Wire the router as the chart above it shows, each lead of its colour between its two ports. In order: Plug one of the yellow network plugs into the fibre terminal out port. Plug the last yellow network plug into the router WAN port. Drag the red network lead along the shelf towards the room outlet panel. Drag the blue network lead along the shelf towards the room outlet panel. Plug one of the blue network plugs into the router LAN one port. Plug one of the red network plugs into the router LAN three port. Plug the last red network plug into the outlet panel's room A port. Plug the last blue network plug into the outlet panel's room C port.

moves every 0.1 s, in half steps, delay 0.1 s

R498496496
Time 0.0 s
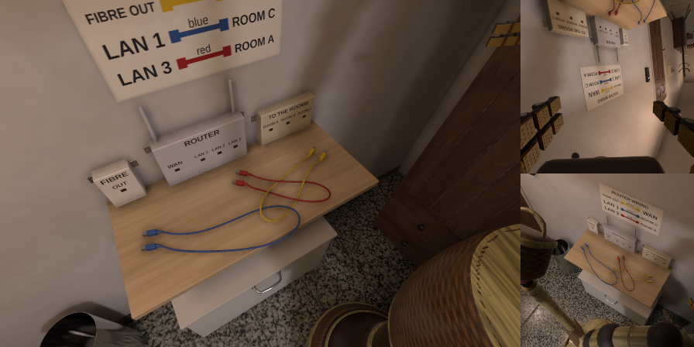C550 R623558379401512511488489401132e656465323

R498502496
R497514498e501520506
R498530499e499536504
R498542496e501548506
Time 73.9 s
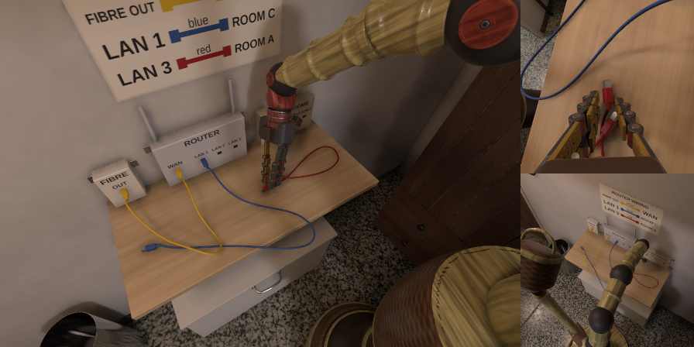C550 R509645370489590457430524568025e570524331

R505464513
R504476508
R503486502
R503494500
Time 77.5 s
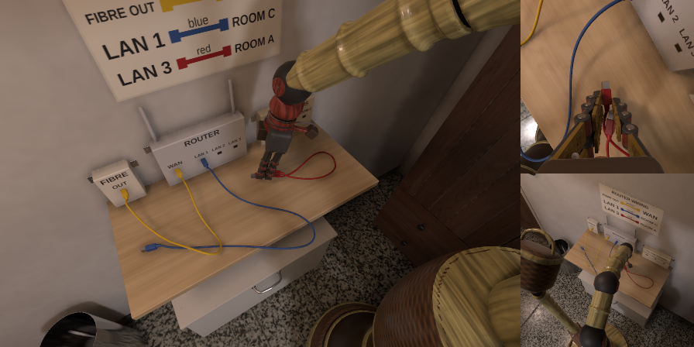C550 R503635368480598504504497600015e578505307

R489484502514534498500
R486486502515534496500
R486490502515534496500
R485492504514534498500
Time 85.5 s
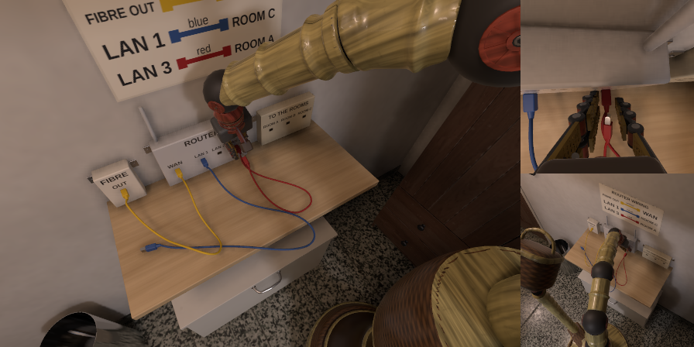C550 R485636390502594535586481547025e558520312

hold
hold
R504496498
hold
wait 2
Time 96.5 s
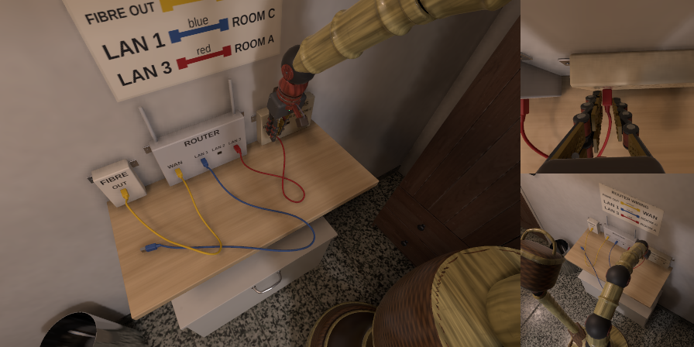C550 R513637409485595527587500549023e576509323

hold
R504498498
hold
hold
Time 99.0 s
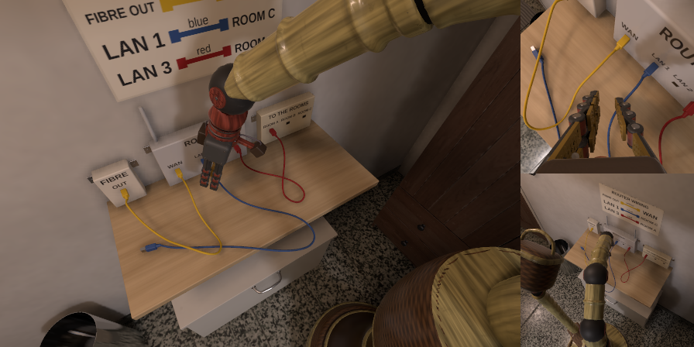C550 R467626350470595506517500598025e562504301

R432508423499470502500
R431508424499468502500
R433514428499466502500
R439518434499466502500
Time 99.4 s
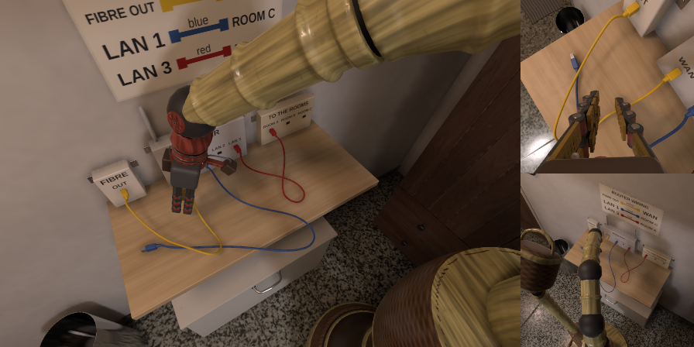C550 R451629334470595499495500600025e552509298

R448518446499464502500
R458518456499464502500
R472518470499470502500
R484512481499476502500
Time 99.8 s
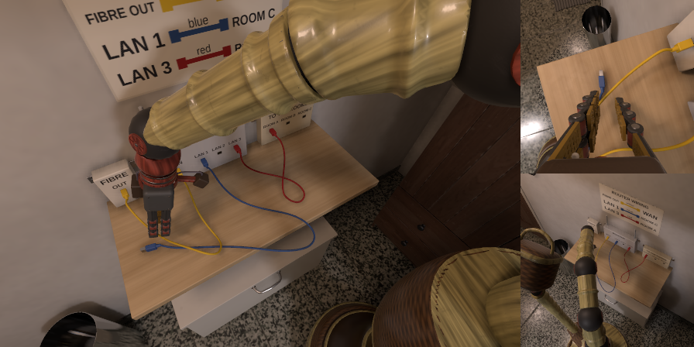C550 R440634323472596490469500595025e544516297

R494504491499486502500
hold
hold
hold
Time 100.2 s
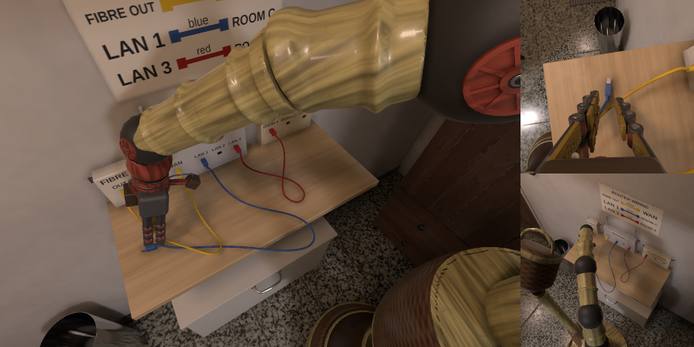C550 R438635322472595488461501592025e543518297

hold
R486502492502512501500
R473506486502522501500
R474516484500516500500
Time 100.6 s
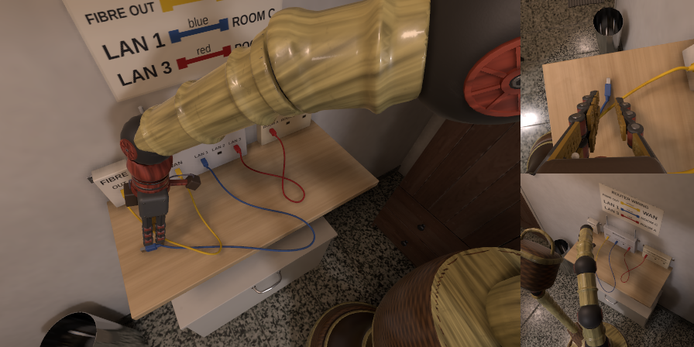C550 R436636321471595489466500594025e541519296

R483526490
R493536495
R503536500
R513534502
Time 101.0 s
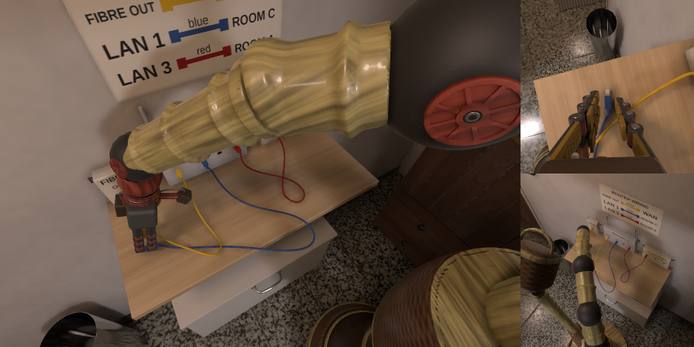C550 R432643320472595491471501596025e538524297

R517526504502500501475
R516518502
R512510501
R507502500
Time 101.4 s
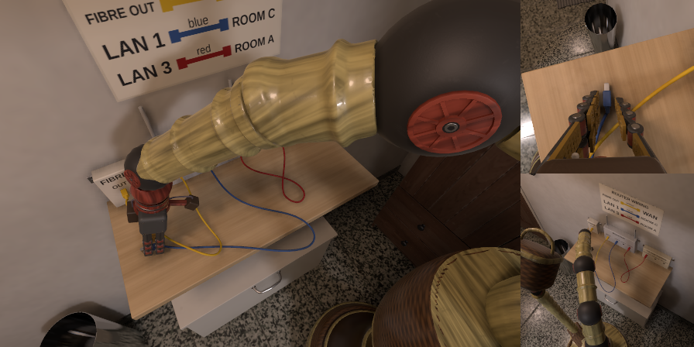C550 R434649321471595491471500596024e538525297

hold
R503500500
hold
hold
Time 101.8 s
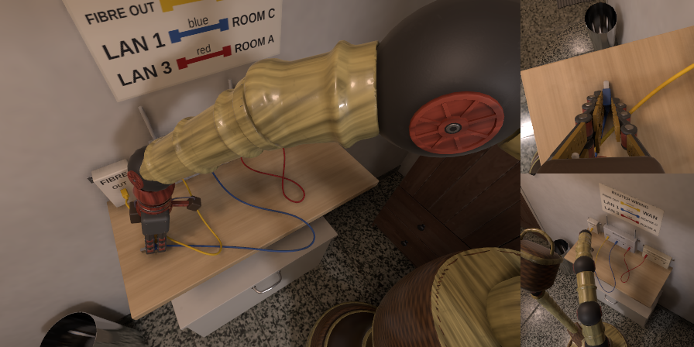C550 R435649321471595491471500596013e538525297

R511490474496504502500
R523480447489508505500
R534468424485510507500
R543460415483512507500
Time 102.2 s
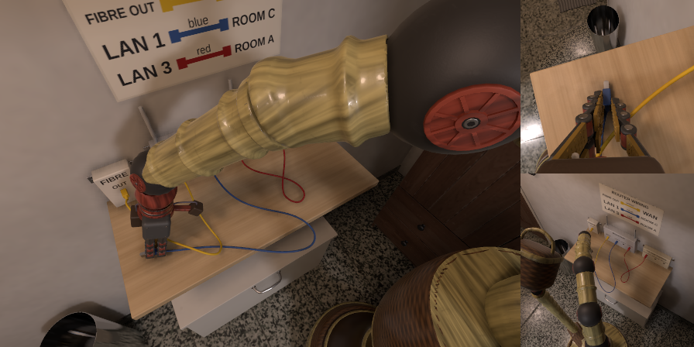C550 R437647314468594488475504597012e543520294

R553456418477514508500
R562456426474516509500
R572456443471516509500
R582456460471516509500
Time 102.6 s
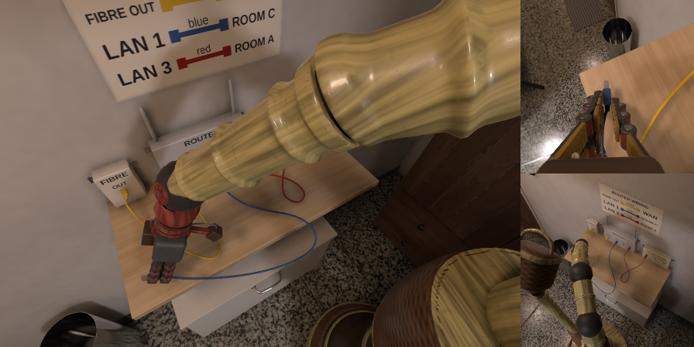C550 R449639297460589478485518597012e557510288

R592456481470518511500
R598458500470518511500
R599462519471516509500
R596466534473516508500
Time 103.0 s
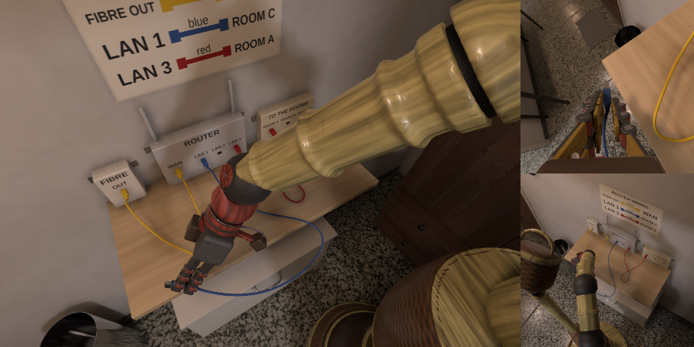C550 R469630294448579466496537593012e577504288

R594470547473516508500
R591474555475514507500
R588478562477514508500
R584480569480514508500
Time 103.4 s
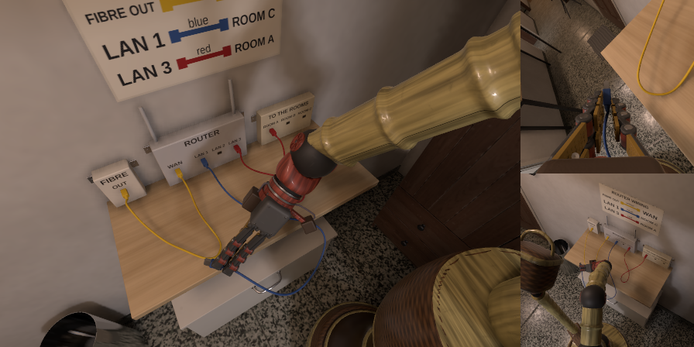C550 R488625304439568459503553584012e590502291

R583482573480514508500
R579484578480512508500
R577488579480512508500
R573492581481512506500
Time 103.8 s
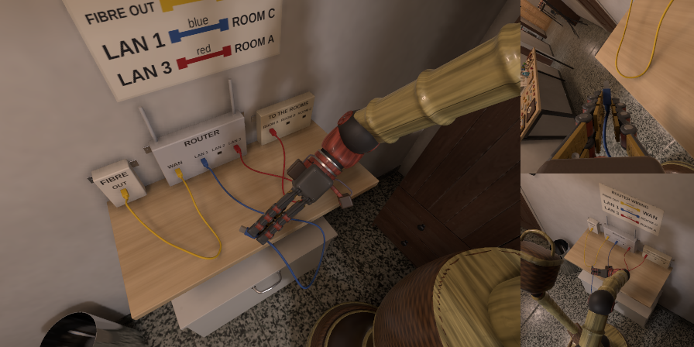C550 R506622320431557457508566575012e597504298

R572492582481512506500
R569492586481512506500
R568496587483512507500
R566498591483512507500
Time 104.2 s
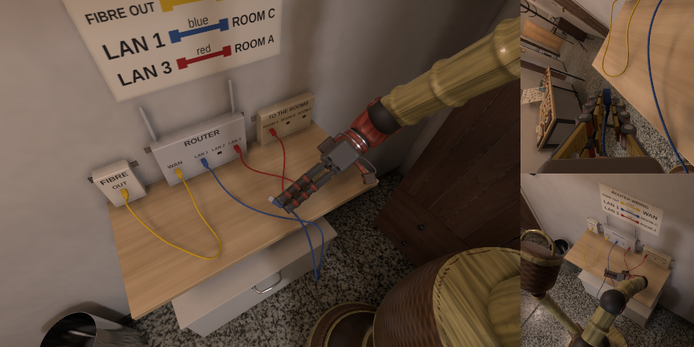C550 R520621338424548456511576564012e601508310

R563498591483512507500
R560500592483514507500
R557504592483514507500
R556506594483514507500
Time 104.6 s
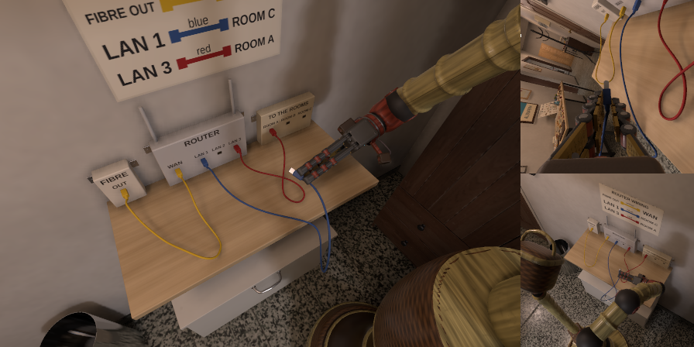C550 R533621357417537458512585552012e606515325

R552508596480514508500
R549510596480514508500
R546514598481514509500
R543516599481514509500
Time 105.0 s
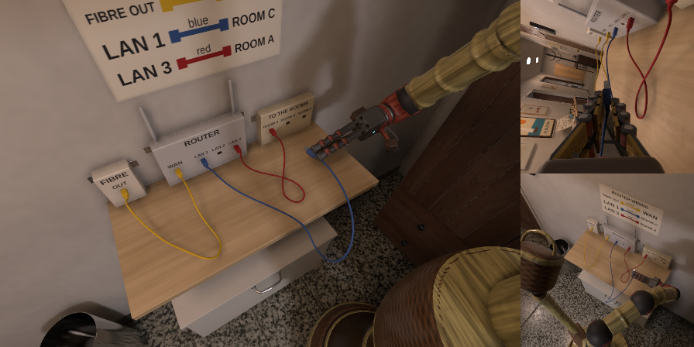C550 R544624378412527461511592538012e612526340

R537522597479516509500
R532526596479518509500
R526528592479518509500
R517528583480516508500
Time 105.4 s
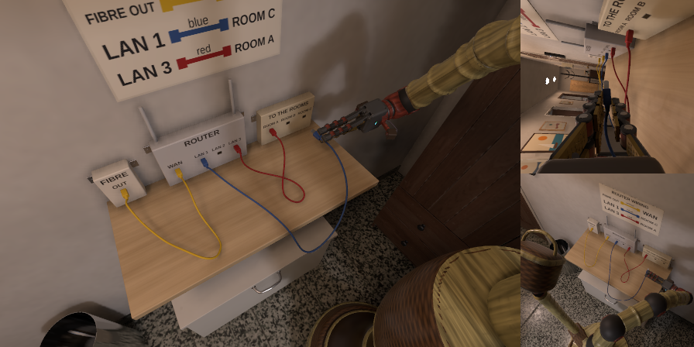C550 R551629399407515467508597522012e617542354

R508528569483516507500
R502528556485514507500
R499526543485512507500
R496524537487510505500
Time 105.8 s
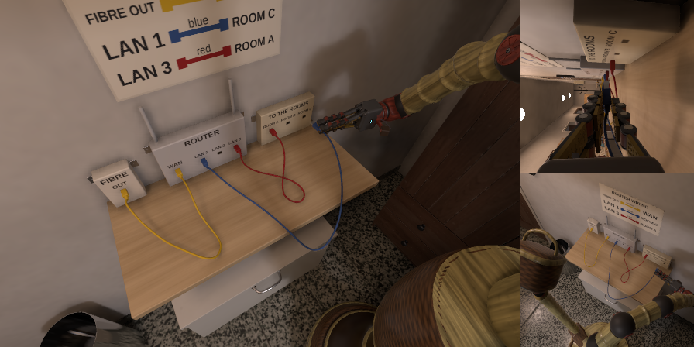C550 R552636413403507475505600509012e618554361

R497518532489510505500
R497514525492508504500
R500506514
hold
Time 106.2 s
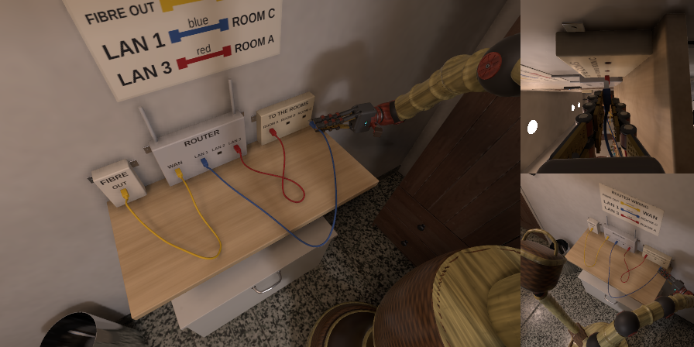C550 R551640420402502480501600501012e618561364

R501496498500502500500
hold
hold
R496498512500498500500
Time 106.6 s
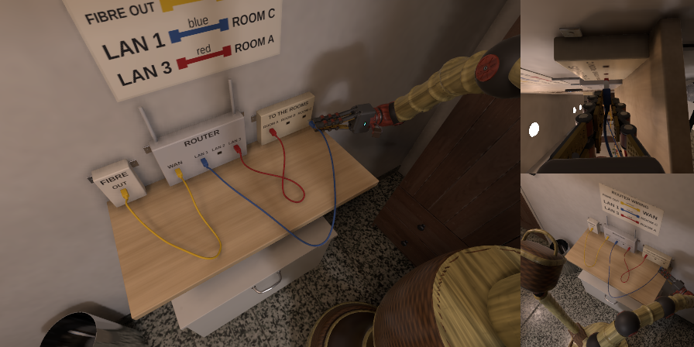C550 R551640420402501481501600501012e618560364

R493498524
R490498525
R491496516
R491494509
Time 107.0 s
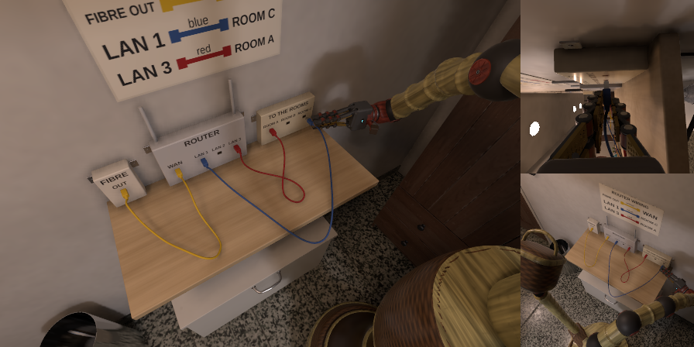C550 R549640425402501479501600501012e617564366

R490494503
R492496504
R496498509
R494498513500500500500
